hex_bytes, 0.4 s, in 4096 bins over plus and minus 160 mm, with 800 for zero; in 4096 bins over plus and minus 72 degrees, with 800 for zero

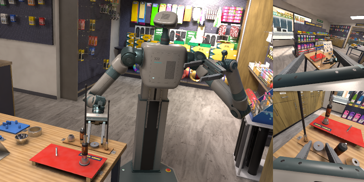R -168 663 1114, 6 60 -80, -100 0 -8, 61. L 325 252 1199, -88 12 -46, -47 -30 83, 128. Base. Camera 695, 3 30 95, 100 -8 0

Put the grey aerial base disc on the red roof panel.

800800800800800800D63800800800800800800000800800800
